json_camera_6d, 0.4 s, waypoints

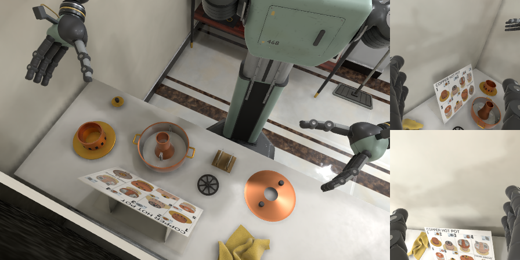R -318 -128 680, -9 98 -15, -95 -4 32, 126, tips 0 -75 145, 23 74 147, 0 74 147, -23 74 147. L 283 55 651, -96 27 3, -25 -92 31, 126, tips 0 76 145, 23 -74 147, 0 -74 147, -23 -74 147. Base. Camera 1210, 3 -45 -89
{"right": {"position": [-0.318, -0.128, 0.680], "rotation": [-0.306, -0.169, -0.937, -0.947, -0.043, 0.317], "gripper": 0.126, "thumb": [0.000, -0.075, 0.145], "index": [0.023, 0.074, 0.147], "middle": [0.000, 0.074, 0.147], "ring": [-0.023, 0.074, 0.147]}, "left": {"position": [0.283, 0.055, 0.651], "rotation": [-0.109, -0.291, -0.950, -0.246, -0.918, 0.310], "gripper": 0.126, "thumb": [0.000, 0.076, 0.145], "index": [0.023, -0.074, 0.147], "middle": [0.000, -0.074, 0.147], "ring": [-0.023, -0.074, 0.147]}, "base": [0.000, 0.000, 0.000]}

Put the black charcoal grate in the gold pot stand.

{"right": {"position": [-0.318, -0.132, 0.681], "rotation": [-0.306, -0.171, -0.937, -0.948, -0.042, 0.317], "gripper": 0.126, "thumb": [0.000, -0.075, 0.145], "index": [0.023, 0.074, 0.147], "middle": [0.000, 0.074, 0.147], "ring": [-0.023, 0.074, 0.147]}, "left": {"position": [0.283, 0.051, 0.652], "rotation": [-0.109, -0.293, -0.950, -0.247, -0.918, 0.311], "gripper": 0.126, "thumb": [0.000, 0.076, 0.145], "index": [0.023, -0.074, 0.147], "middle": [0.000, -0.074, 0.147], "ring": [-0.023, -0.074, 0.147]}, "base": [-0.002, 0.000, 0.000]}
